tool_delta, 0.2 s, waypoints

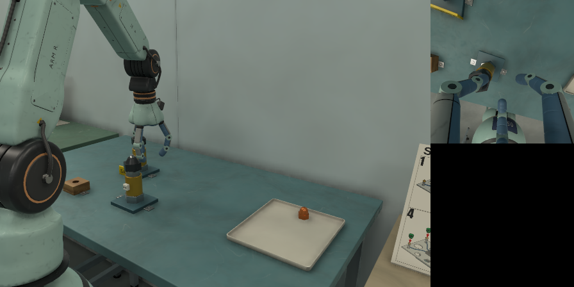R -185 333 968, 1 100 6, 68 3 -73, 55, tips 0 -36 147, 31 17 147, -31 18 147. Base. Camera 1349, 0 30 95, 100 -1 0

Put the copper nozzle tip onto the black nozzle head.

R566590504500520462489t500505500i496498500m505498500 B501500500
